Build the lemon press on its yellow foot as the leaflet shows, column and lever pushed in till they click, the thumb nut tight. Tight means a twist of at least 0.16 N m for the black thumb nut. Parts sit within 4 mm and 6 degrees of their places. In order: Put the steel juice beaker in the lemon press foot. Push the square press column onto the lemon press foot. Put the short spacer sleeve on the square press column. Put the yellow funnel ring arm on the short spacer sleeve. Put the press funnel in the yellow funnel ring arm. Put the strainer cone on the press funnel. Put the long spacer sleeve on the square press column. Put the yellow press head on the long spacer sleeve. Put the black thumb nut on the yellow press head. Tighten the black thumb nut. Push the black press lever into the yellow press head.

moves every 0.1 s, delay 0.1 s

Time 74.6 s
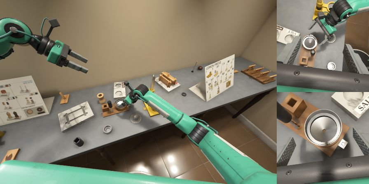C546 R471647374443576532549500587110e573623300 L438563356567571524533500406081e342539273

R490509504
R484515507
R482520508
R485521507
R490518505
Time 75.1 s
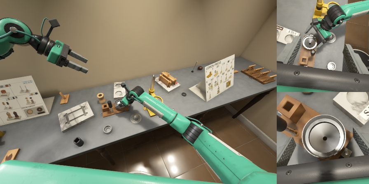C546 R464654377443576532549500587110e567624301 L438563356567571524533500406081e342539273

R495512502
R499505500
hold
hold
R501498499500500500460
R501499499500500500460
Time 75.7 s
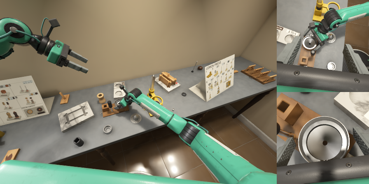C546 R461659379443576532549500587110e563624301 L438563356567571524533500406081e342538273

R501499499501500500460
R501499499501500500490
R501499499500500500490
R501499499500500500490
hold
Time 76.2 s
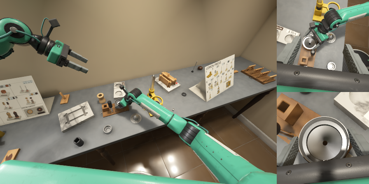C546 R461659379443576532549500587091e563624301 L438563356567571524533500406081e342538273

hold
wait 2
R501488499
R501476499
R501468499
R503467498
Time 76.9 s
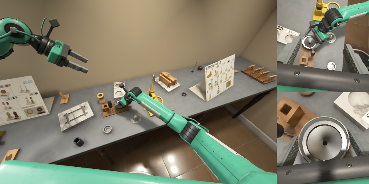C546 R461654379443576532549500587091e564623302 L438563356567571524533500406081e342538273

R510467496500503501500
R519471493500506500500
R532476488500509500500e522506492
R542479484500512500500
R547482482500514500500
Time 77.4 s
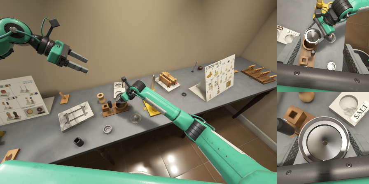C546 R469639376446576537556499583091e571621302 L439563356567571524533500406081e342538273

R548481483500515500500
R549482483499515500500
R549481482499514500500
R549482482500514500500
R550484484500514500500
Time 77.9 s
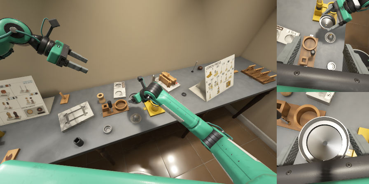C546 R494629367458576549576500565091e589625293 L438563356567571524533500406081e341539273

R549491488500513500500
R545497494500511500500
R533505500500507500500
R520509505
R509507504
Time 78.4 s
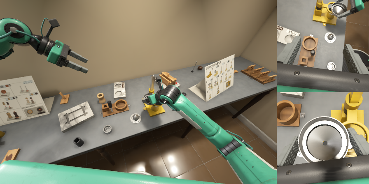C546 R517626362468576557588500548091e603625284 L438563357567571524533500406081e341539273

hold
R502499499
hold
R503499500
R509501506
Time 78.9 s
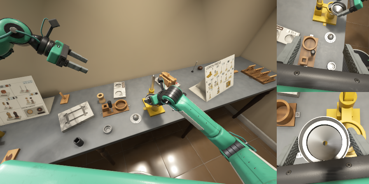C546 R520628363469576557588500548091e605625283 L438563357567571524533500406081e341539273

R517503512
R521503515501500501500
R521504515
R517506511
R511507507
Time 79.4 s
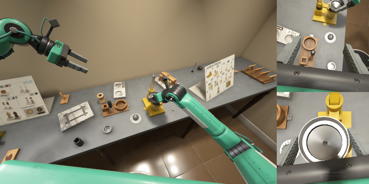C546 R527630370468575558588500548091e609624281 L438563357567571524533500406081e341539273

R505510503
R503513500
R502515499
R501513499
R501510499
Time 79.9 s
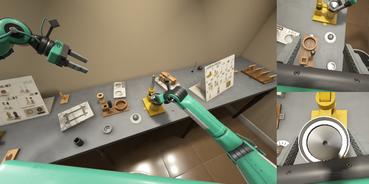C546 R530636372468575558588500548091e611625278 L438563357567571524533500406081e341539273

R501507499
R501505498
R501501498
hold
hold
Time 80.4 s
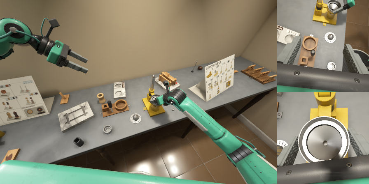C546 R530640372468575559588500548091e610626277 L438563357567571524533500406081e341539273

R501500499500500500519
hold
hold
R501499499
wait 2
R504489493
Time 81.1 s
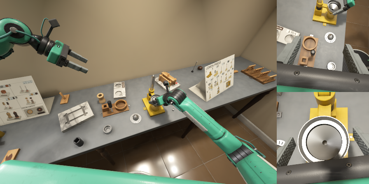C546 R530640372468575558588500548110e610626277 L438563357567571524533500406081e341539273

R506479487500500500495
R503473481500498500500
R495473476499495500483
R482477472499491499500
R470484471498488499471
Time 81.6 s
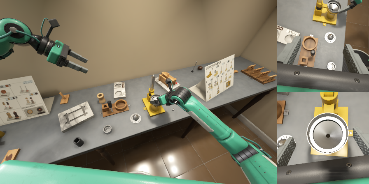C546 R530631365467575557586500551110e614623277 L438563357567571524533500406081e341539273

R462492470498486499500e485504511
R460499469498485499494
R465512472498487499500
R472523477499489499500
R478536483499492499500
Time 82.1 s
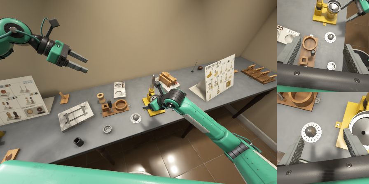C546 R512628350456578545572500570075e608625281 L438563357567571524533500406081e341539273

R482543489500494500500
R484545495500495500500
R486542499
R490533502500499500500
R494521503
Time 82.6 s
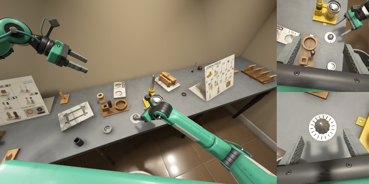C546 R501650346453579540564500577075e603632275 L438563357567571524533500406081e341539273

R497510502500500500500
hold
hold
hold
R495506504
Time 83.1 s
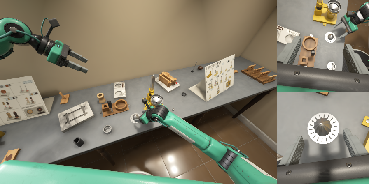C546 R499656347452579539564500577075e601634274 L438563357567571524533500406081e341539273

R488513508
R485519510
R486521511
R489519508
R493515505
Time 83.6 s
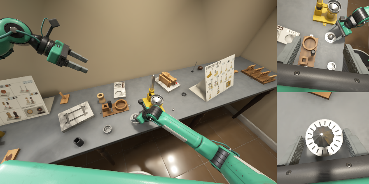C546 R493665352452579539564500577075e594635276 L438563357567571524533500406081e342539273

R497509501
hold
R501499499
R501499500500500500460
R501499500500500500460
R500499499500500500460
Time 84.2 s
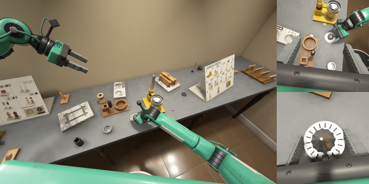C546 R492669353452579539564500577075e592636277 L438563357567571524533500406081e341539273

R500499499500500500460
R501499499500500500490
R501499499500500500490
R501499499500500500490
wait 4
R501487499
R502474499
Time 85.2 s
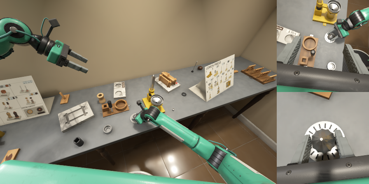C546 R492669353453579539564500577045e592636277 L438563357567571524533500406081e341539273

R506462501500502500500
R511455502500505500500
R516451504500508500500
R520452504500509500500
R523453505500510500500
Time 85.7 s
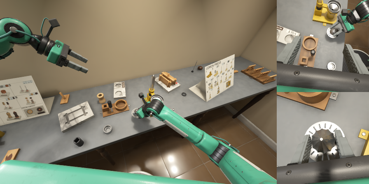C546 R496649354455579542569500573045e594632281 L438563357567571524533500406081e341539273

R526455506500512500500
R529461507500514500500
R532468508500514500500
R533482510500512500500
R530497511500510500500
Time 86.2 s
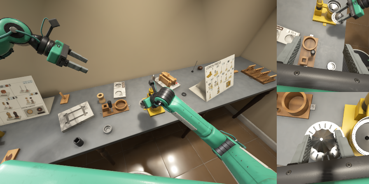C546 R510628357466579551583500556045e599627286 L438563357567571524533500406081e341539273

R523507511501506500500
R515510509
R508507505
hold
hold
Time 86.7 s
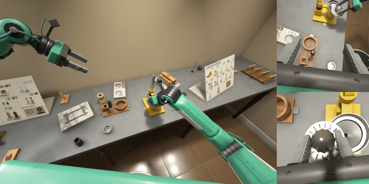C546 R520630363471579554588500548045e603626283 L438563357567571524533500406081e341539273

hold
hold
R508500505
R515502511
R519503515501500501500
R519504515502501501500
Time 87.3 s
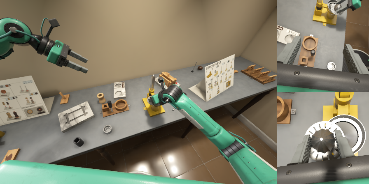C546 R523631365471579554588500548045e605626283 L438563357567571524533500406081e341539273

R516504513
R512504510501500500500
R508504505
R505507501
R502509499
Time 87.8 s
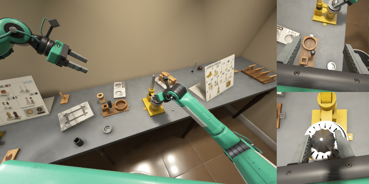C546 R530633372470578556588500547045e608624281 L438563357567571524533500406081e341539273

R501509499
R501509499
R501509499
R501506499
hold
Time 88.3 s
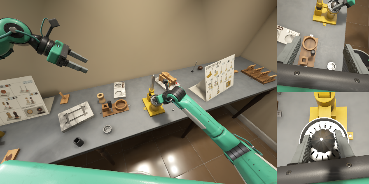C546 R530639372470578556588500547045e608626279 L438563357567571524533500406081e341539273

hold
R501499499
hold
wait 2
R501499499500500500510
hold
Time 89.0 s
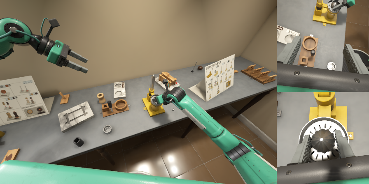C546 R530639372470577556588500547045e609626279 L438563357567571524533500406081e341539273

hold
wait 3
R503488494
R504477488500500500503
R500470482501498500500
R491470479501496501504
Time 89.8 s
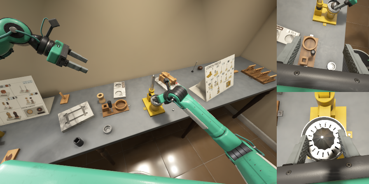C546 R531634370470577556588499547058e610625279 L438563357567571524533500406081e341539273

R476475476500493501500
R462482475500491501503
R453488474501490501500
R450493472501489501500
R450497472501488502500
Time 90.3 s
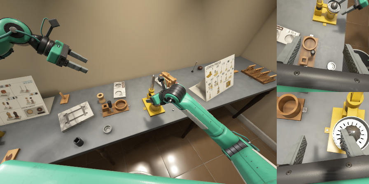C546 R516623358462576553581500558065e605624284 L438563357567571524533500406081e341539273

R451501472501488502503
R451504472501488502500
R451505472500488501500
R451506472500489501500
R451507472501489502500
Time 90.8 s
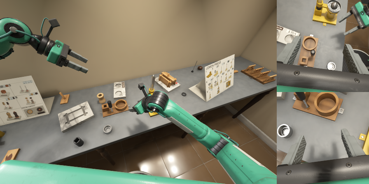C546 R489625344450575544566501575068e591628288 L438563357567571524533500406081e341539273

R452509472501489502500
R453510472501488502500
R452510471501488502500
R453510472501489501500
R453510472501489501500
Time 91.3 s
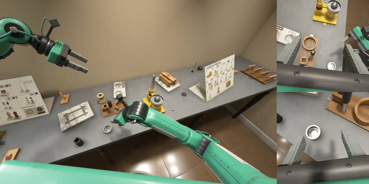C546 R462630330440573533549501587068e575632290 L438563357567571524533500406081e342538273

R453510472501489502500e466505497
R453510472501489502500
R453510472501489502500
R454512472501489501500
R455516474500489501500
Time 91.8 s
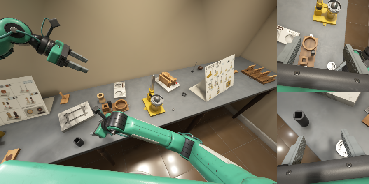C546 R436636316433571522531500595068e557634289 L438563357567571524533500406081e342538273

R458522479500491502500
R463527484501493502500
R475526491501496501500
R487520497
R496511500
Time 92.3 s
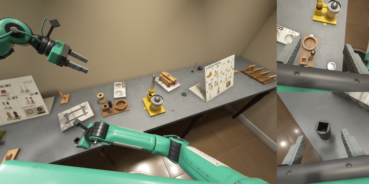C546 R415648306429569512516500599068e543635287 L439563357567571524533500406081e342538273

R500503500
hold
R501499499
hold
Re501493511
Re504484522
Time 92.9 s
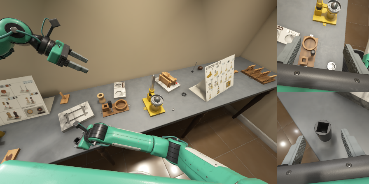C546 R414652306429569512516500599068e542635286 L439563357567571524533500406081e342538273

Re505479527
Re504478526
R500500499e502477525
R493507500e494479520
R485515502
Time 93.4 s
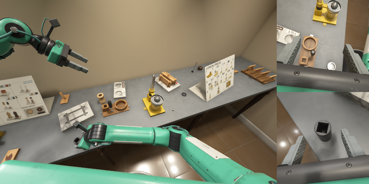C546 R414652306429569512517500599068e544625298 L439563357567571524533500406081e342538273

R481522502
R481525502
R486525501
R491520500
R496511500
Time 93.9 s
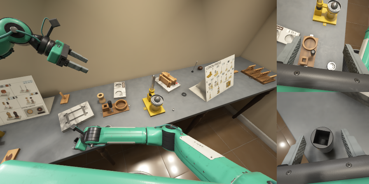C546 R405664308429569512517500599068e536624297 L439563357567571524533500406081e342538273

hold
hold
R501498499500500500460
R501499499500500500460
R500499499500500500460
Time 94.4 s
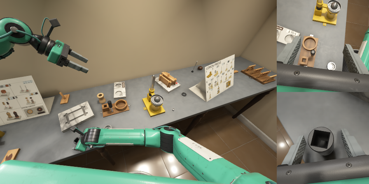C546 R403667308429569512516500599064e535625296 L439563357567571524533500406081e342538273

R501499499500500500460
R501499499500500500490
R501499499500500500490
R501499499500500500490
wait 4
R502486500
R505473501
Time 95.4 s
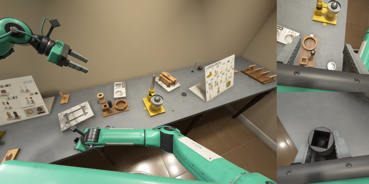C546 R403667308429569512516500599037e535625296 L439563357567571524533500406081e342538273

R515466506500502500500
R526467512500504500500
R536470518500506500500
R543473521500507500500e537493513
R546474523500507500500e540493512
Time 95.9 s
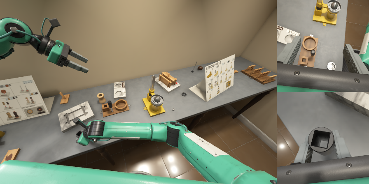C546 R414651313430570516522500598037e544622301 L439563357567571524533500406081e342538273

R547475523500507500500e539493510
R547476523500508500500e539492508
R546475523500508500500
R546475524500507500500
R546476523500507500500
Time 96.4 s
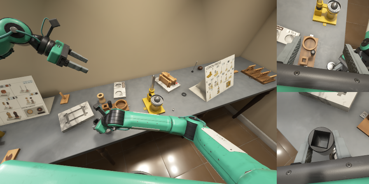C546 R438638326433569525535500594037e566618306 L439563357567571524533500406081e342538273

R547475523500508500500
R547475523500508500500
R547475523500507500500
R547474523500507500500
R547475523500507500500e536481500
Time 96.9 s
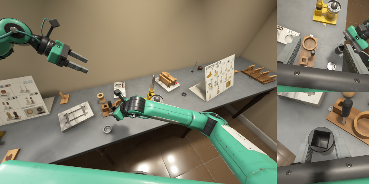C546 R463625338437569534548500588037e586612306 L438563356567571524533500406081e342539273

R547475523500508500500e536480498
R547475523500508500500
R547475523500507500500
R547475522500507500500
R547475523500507500500
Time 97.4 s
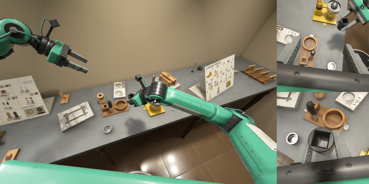C546 R488612351442569542559500581037e605602304 L438563356567571524533500406081e341539273

R547475523500507500500
R547475523500508500500
R547475522501508500500
R548475523501508500500
R547476523500507500500
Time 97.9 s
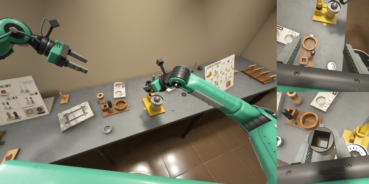C546 R513599363448569550570500572037e620593298 L438563356567571524533500406081e341539273

R545477524500507500500e518481492
R538484525500507500500
R528492524500506499500
R513502519
R501507514
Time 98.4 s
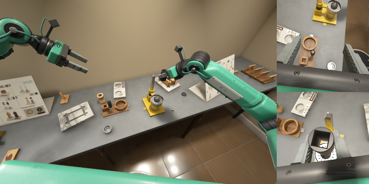C546 R533590376455570556578500563037e628585295 L438563357567571524533500406081e341539273

R497506507501501500500
R499502501
hold
hold
R494499507
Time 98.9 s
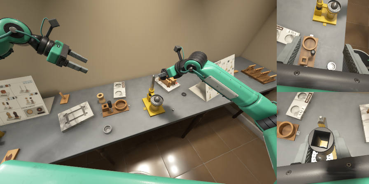C546 R534592380456570557579500561037e626586295 L438563356567571524533500406081e341539273

R487500516
R481501521
R480501522
R481500521501499501500
R485500517
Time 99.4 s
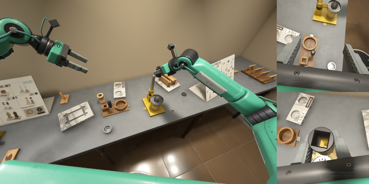C546 R527593389456570557579500561037e618586302 L438563356567571524533500406081e341539273

R490502511
R495504506
R499507502
R501510500
R501512498
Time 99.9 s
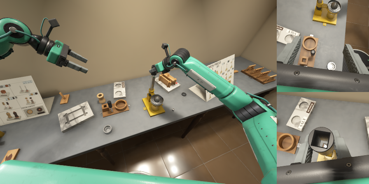C546 R521595395455569557578500562037e613587306 L438563356567571524533500406081e341539273

R501513498
R501512499
R501511499
hold
R501502498
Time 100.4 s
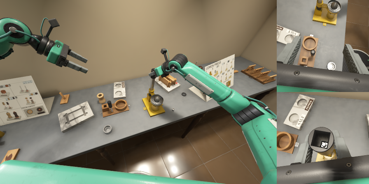C546 R521602395455569557578500562037e613590305 L438563356567571524533500406081e341539273

hold
hold
R501511499
R501524499
R501535498500500500500
R501539498
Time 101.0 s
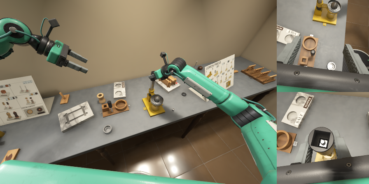C546 R521608395455569557578500562037e612593304 L438563356567571524533500406081e341539273

R501540498
R501537498
R501528498
R501517498
R501511498
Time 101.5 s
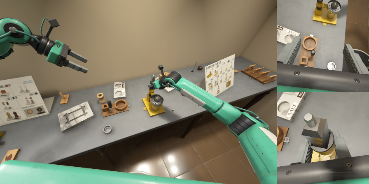C546 R521628395455569557578500562037e611602299 L438563356567571524533500406081e341539273

R501508498
R501504498
hold
hold
R501499499500500500500
hold
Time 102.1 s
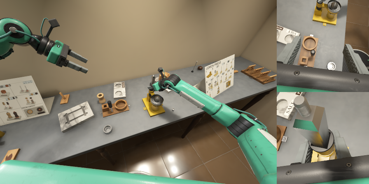C546 R521631396455569557579500562037e611604299 L438563356567571524533500406081e341539273

hold
hold
R501499499
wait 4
R501499499500500500523
hold
hold
